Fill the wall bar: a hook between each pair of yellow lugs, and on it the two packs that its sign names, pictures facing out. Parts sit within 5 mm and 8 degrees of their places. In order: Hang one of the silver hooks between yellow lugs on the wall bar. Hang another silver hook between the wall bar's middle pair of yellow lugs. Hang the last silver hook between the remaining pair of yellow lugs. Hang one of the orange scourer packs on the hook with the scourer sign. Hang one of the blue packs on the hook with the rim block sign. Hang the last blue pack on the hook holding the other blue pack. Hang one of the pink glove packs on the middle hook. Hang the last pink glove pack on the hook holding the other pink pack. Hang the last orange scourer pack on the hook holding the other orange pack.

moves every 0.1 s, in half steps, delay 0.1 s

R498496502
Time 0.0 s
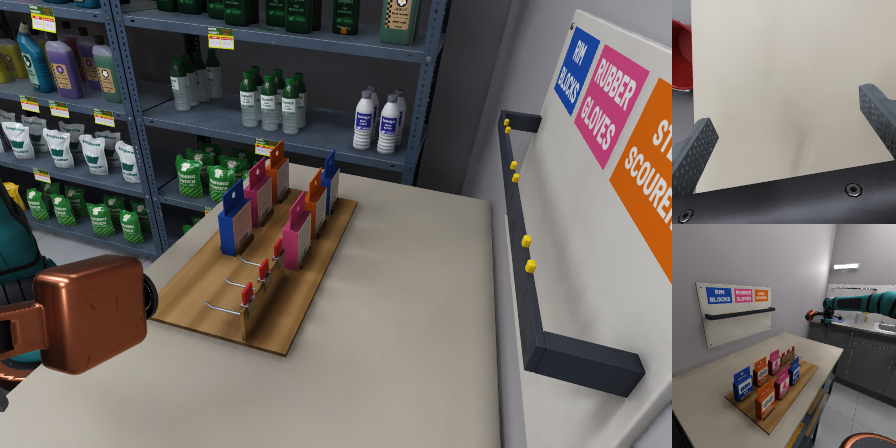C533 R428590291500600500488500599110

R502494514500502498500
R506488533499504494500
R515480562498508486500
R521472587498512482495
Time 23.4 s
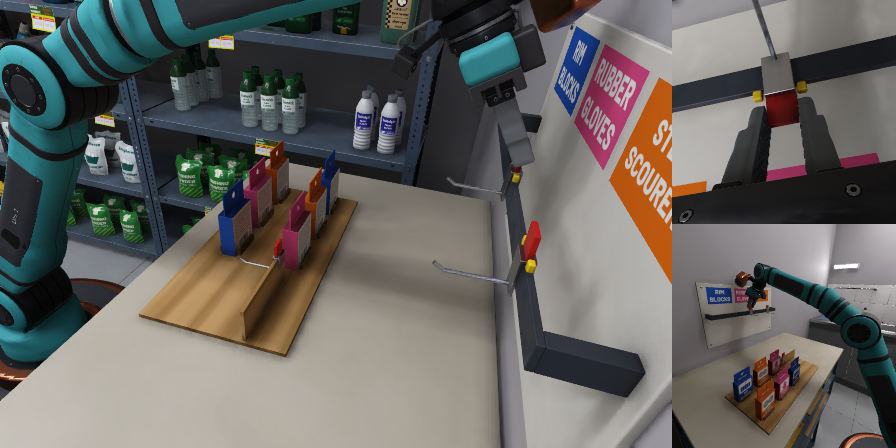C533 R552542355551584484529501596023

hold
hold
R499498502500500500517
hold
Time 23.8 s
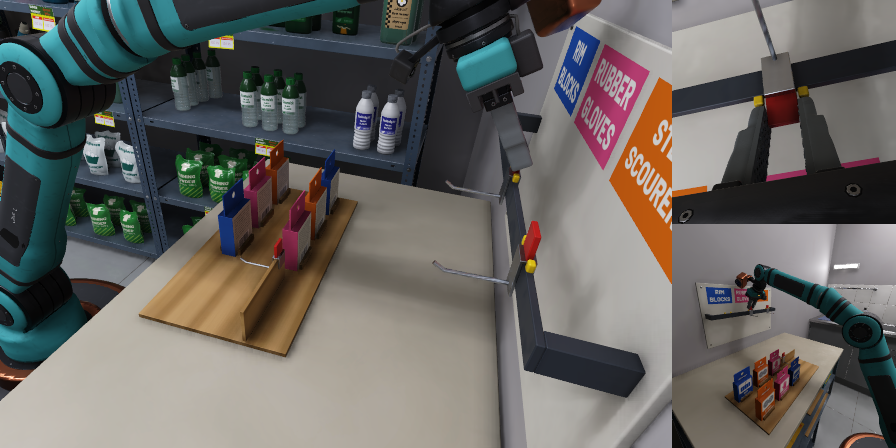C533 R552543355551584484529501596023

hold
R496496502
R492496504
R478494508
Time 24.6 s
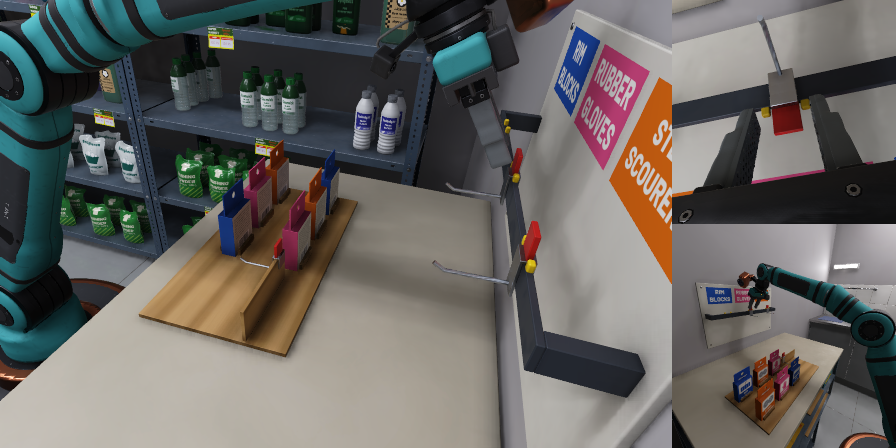C533 R545542357551584484529501596040

R441486520
R468494511
R485496506
hold
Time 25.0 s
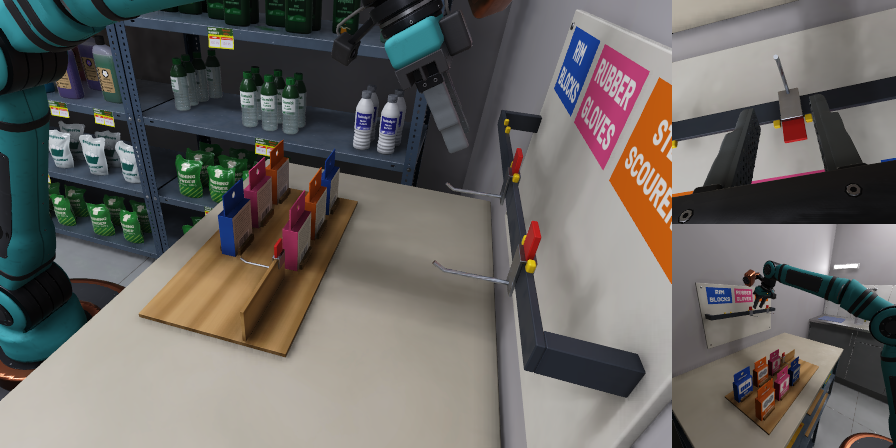C533 R535540360552584484529501596040

hold
hold
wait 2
R481510508
R462524516
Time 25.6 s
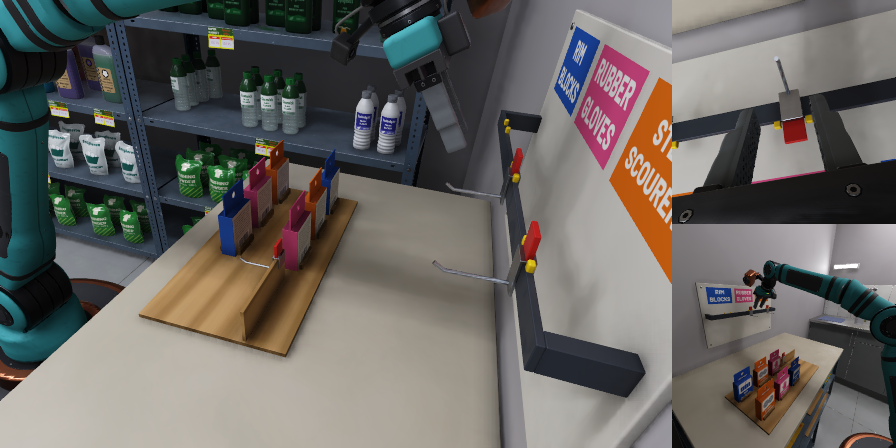C533 R535540360551584484529501596040

R435544528
R417556537500498500500
R406568541500498500500
R402570542
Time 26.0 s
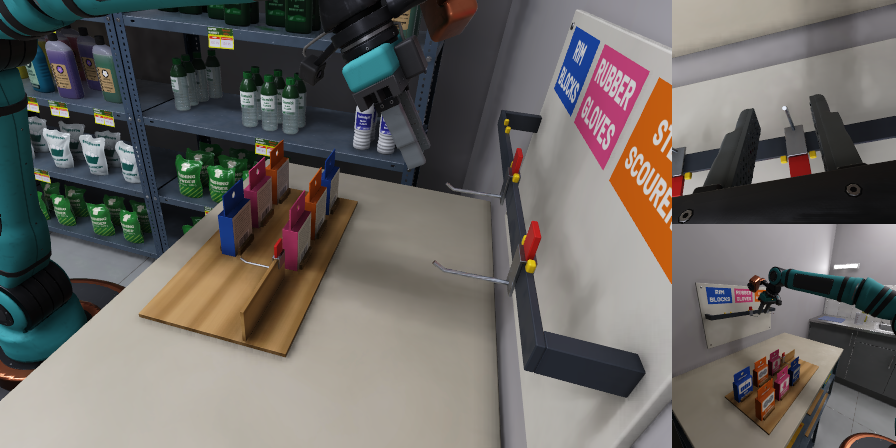C533 R524549364552584484529501596040

R402570542
R404570543500498500500
R405570541
R405570541
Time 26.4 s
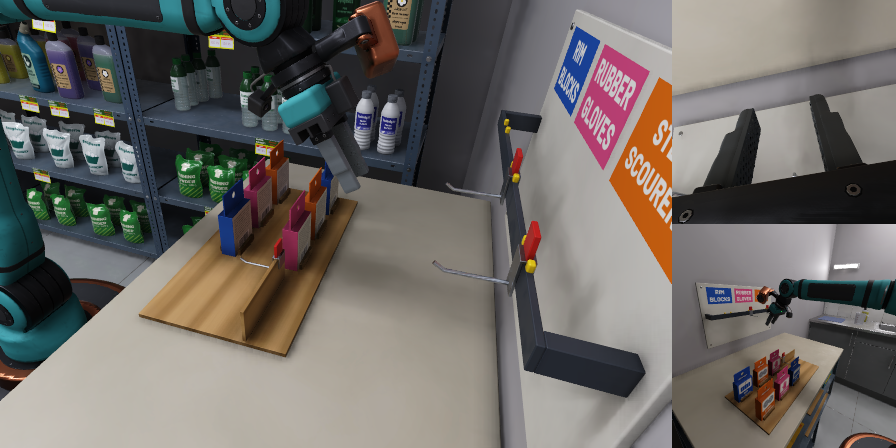C533 R507562372552584484528501596040

R403570542
R403570542500500500500
R403570542500498500500
R404568540
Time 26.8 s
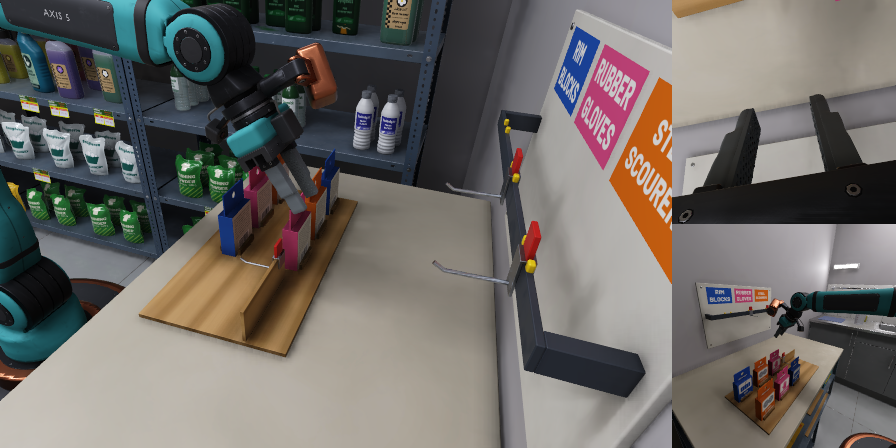C533 R490575379553584484528501596040

R411564538
R422556533
R438544526
R456530518
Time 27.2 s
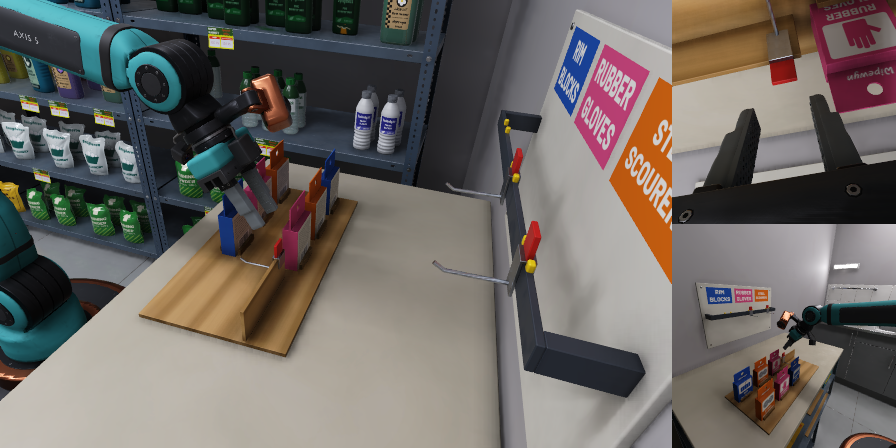C533 R475586385553583485527501596040

R475516511
R489504504501500498500
hold
hold
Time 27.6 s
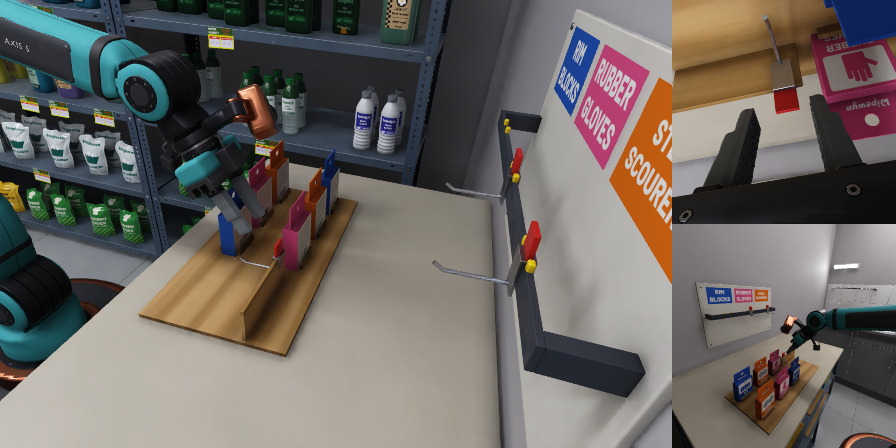C533 R471590387553583485527500596040

hold
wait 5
R515510495
R530524489
R546538487
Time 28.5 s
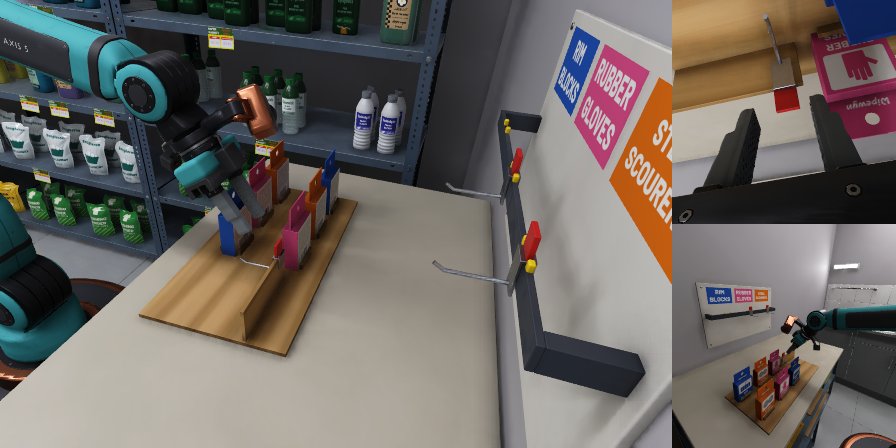C533 R471590386553583485527500596040

R547538485
R539532489
R529522491
R515512497
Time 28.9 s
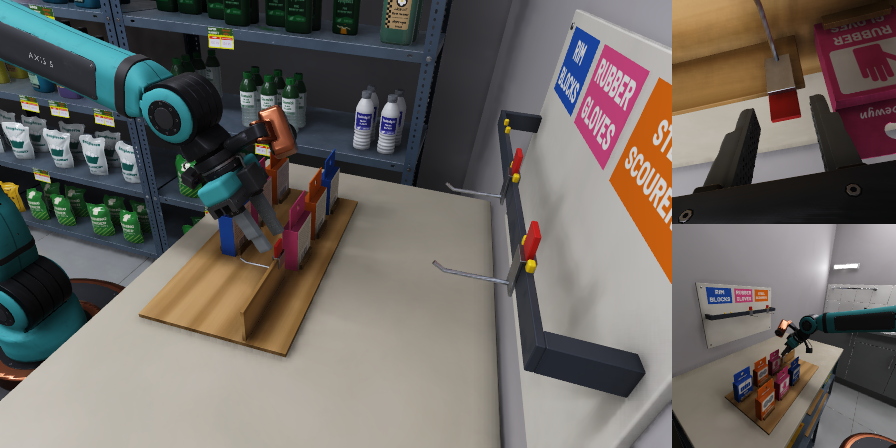C533 R480597384553583485527500596040

hold
hold
R497498500500500500460
hold
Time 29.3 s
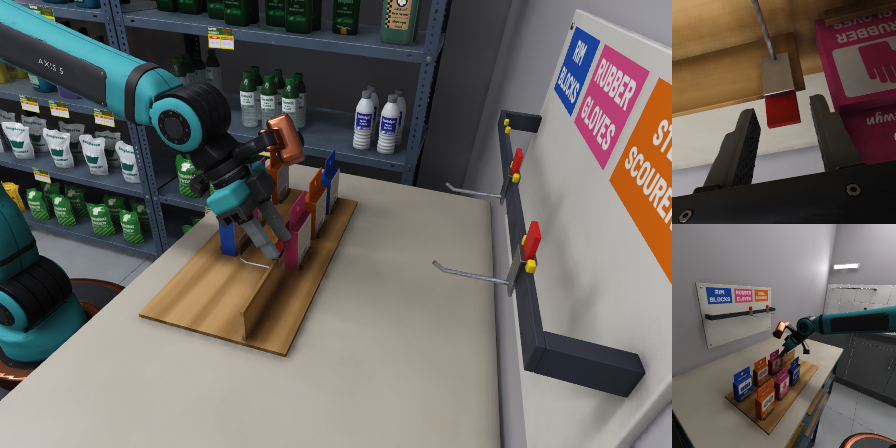C533 R482598383553583485527500596040

hold
hold
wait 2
R499476502
R499452502
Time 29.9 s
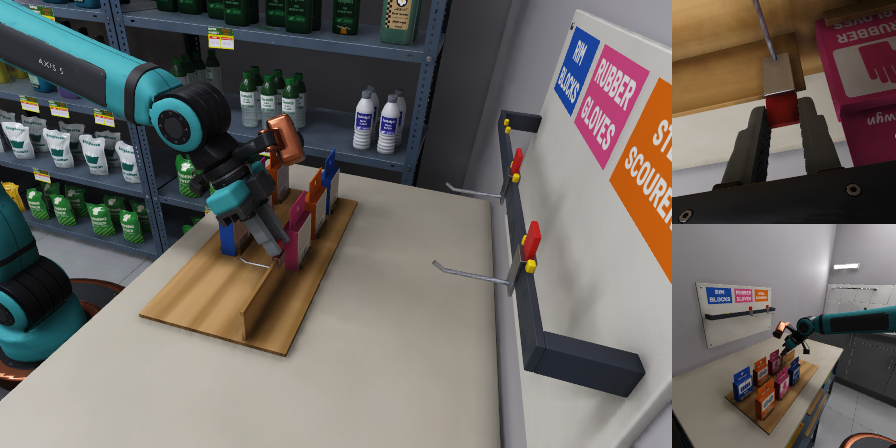C533 R482598383553583485527500596023

R497426500
R500412500
R510398503
R528388508
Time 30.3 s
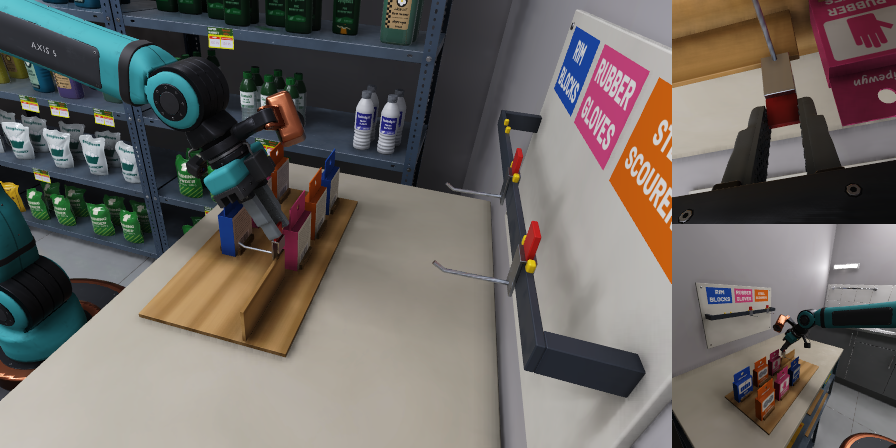C533 R482588383553583485527500596023

R558394516
R584410522
R603424528500500500500
R607426529500502500500
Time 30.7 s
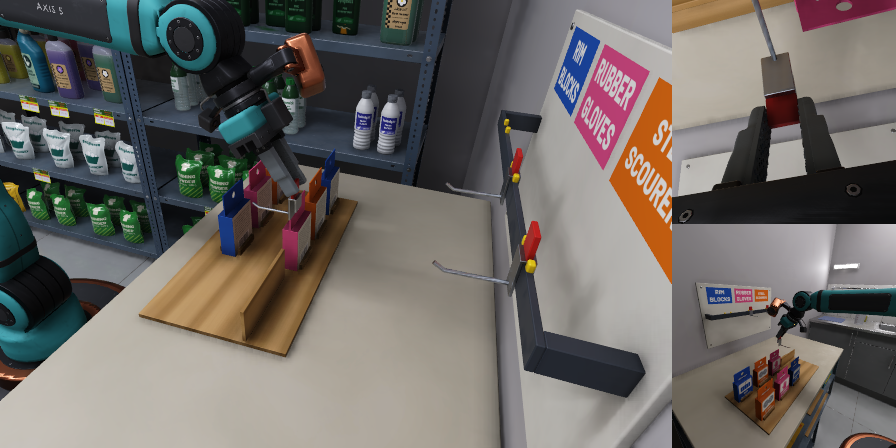C533 R491570385553584485527500596023

R607426528
R607426528
R606426528
R608426530
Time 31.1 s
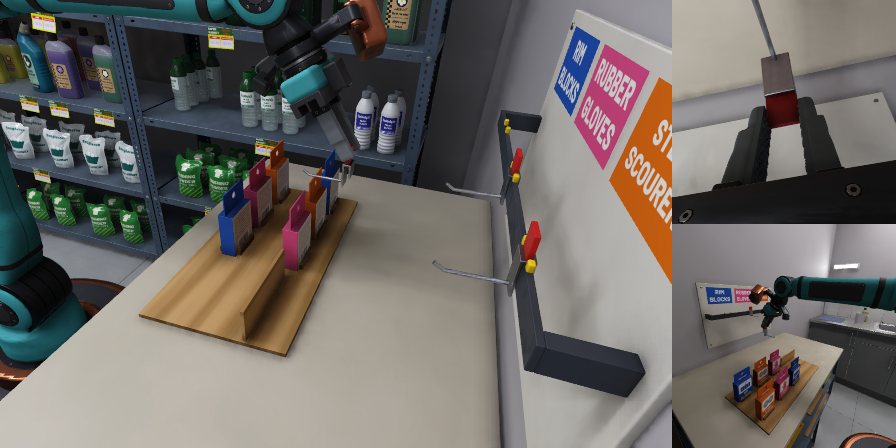C533 R510557390552584485528500596023

R606426528498502499500
R606428528
R609430525
R611436522500500500500
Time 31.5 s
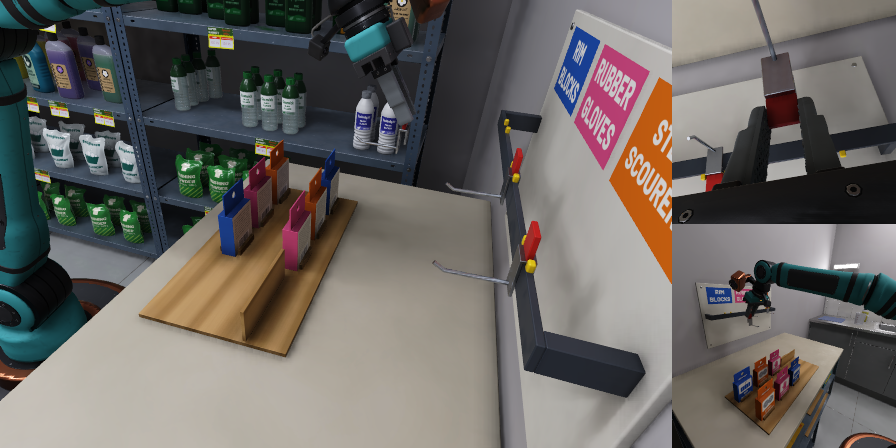C533 R530545395552584484529501596023

R609450508
R601466496
R581482488
R556490488
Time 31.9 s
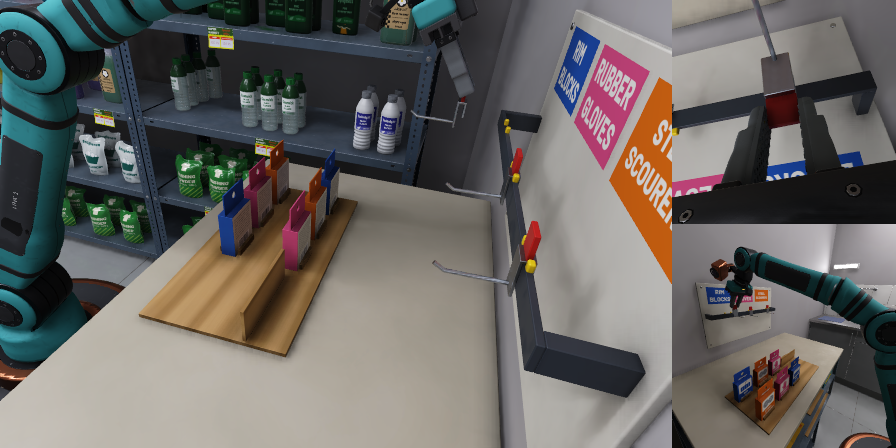C533 R549535397551584484529501596023

R529494492
hold
hold
hold
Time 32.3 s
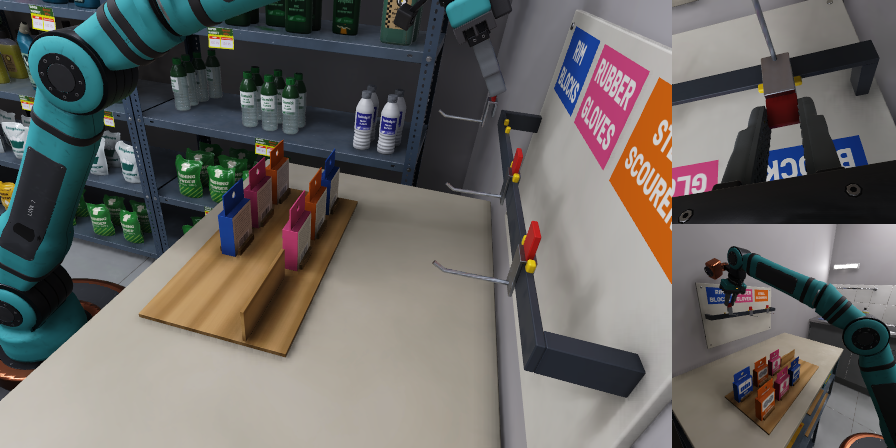C533 R557534396552584484529501596023

hold
hold
R512502494
R526504487
R535510485
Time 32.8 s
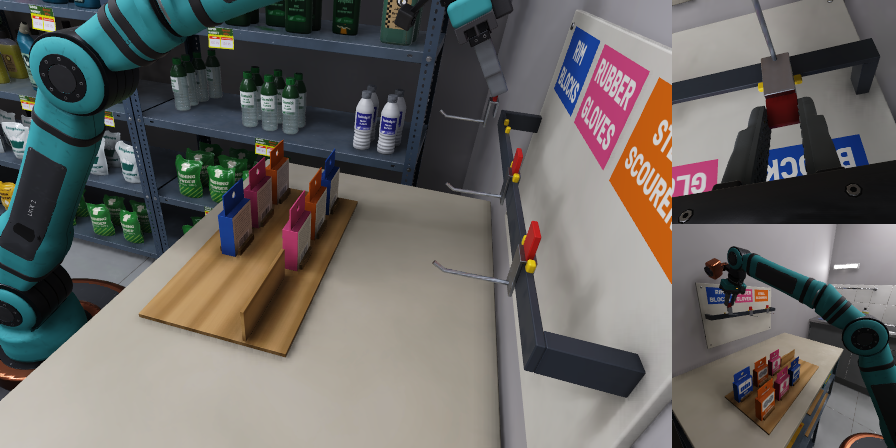C533 R558535395552584484529501596023

R531510487
R518512494
R507514498
R499520502
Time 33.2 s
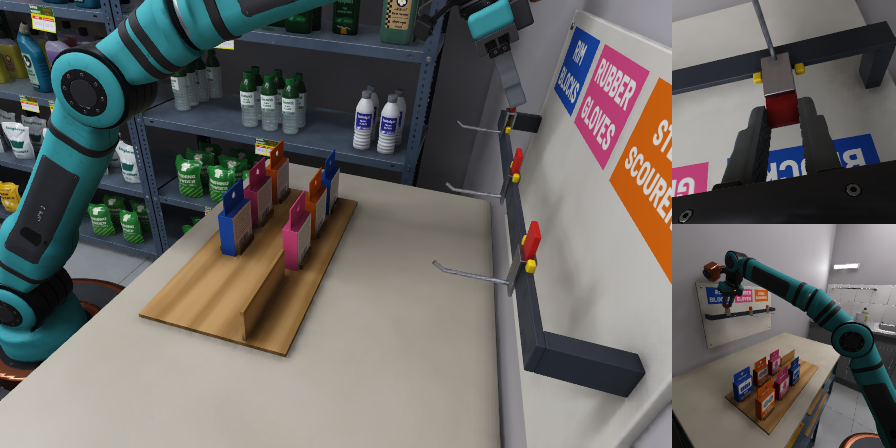C533 R564538393551584484529501596023

R499522502
R498524503
R498520503
R498512503500500497500
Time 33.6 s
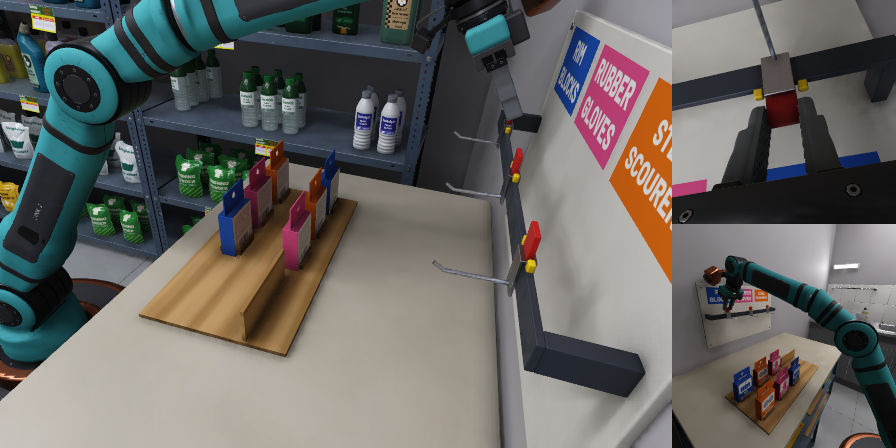C533 R564542393551584484529501596023

hold
R497500500
hold
hold
R497500500499500502517
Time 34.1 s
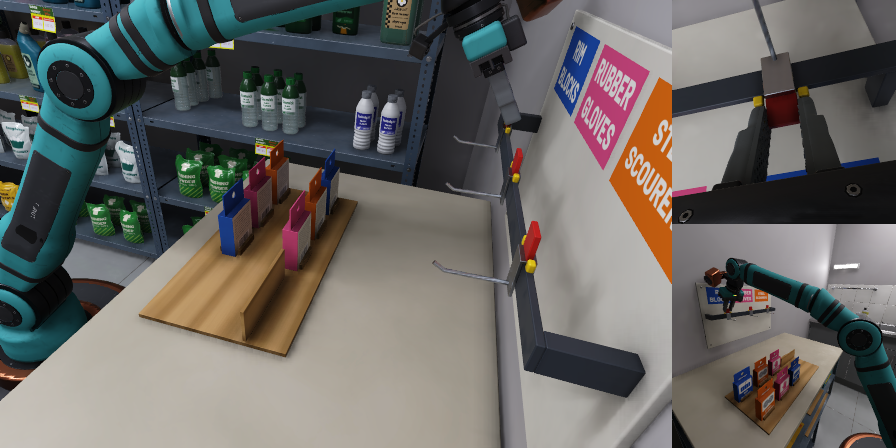C533 R564543393553584484529500596023

hold
hold
R497496503
R488494506
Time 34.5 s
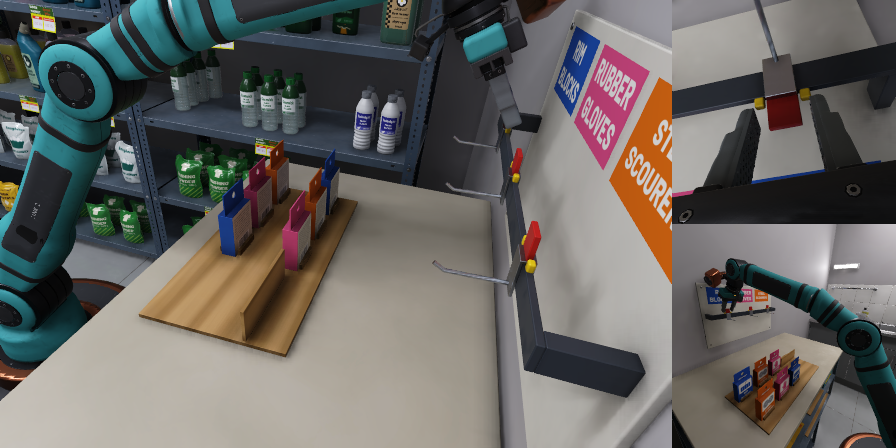C533 R564544393552584484529501596040

R471492510
R448486517
R423480526
R417480526
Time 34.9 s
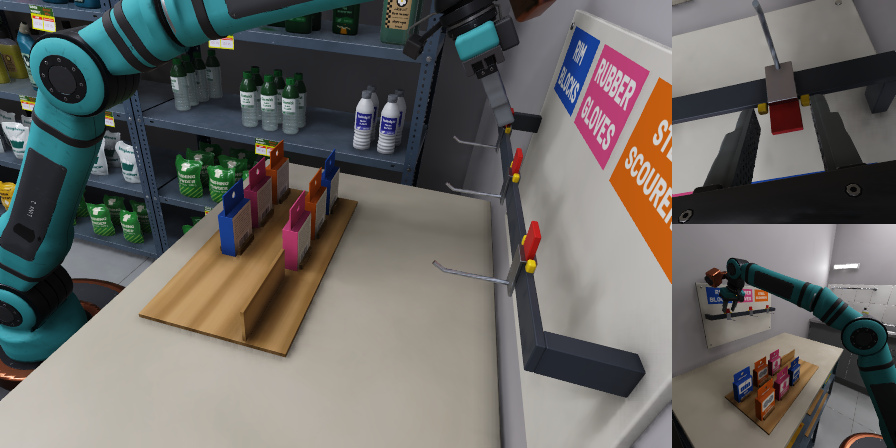C533 R560543394552584484529501596040

R428484522
R455490515
R478496508
hold
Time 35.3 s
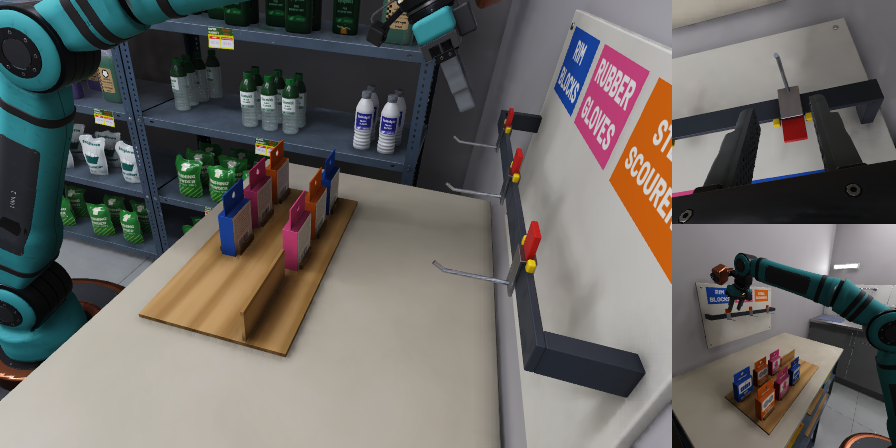C533 R547540397552584483529501596040

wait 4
R496496502
hold
hold
R480504515500500500503
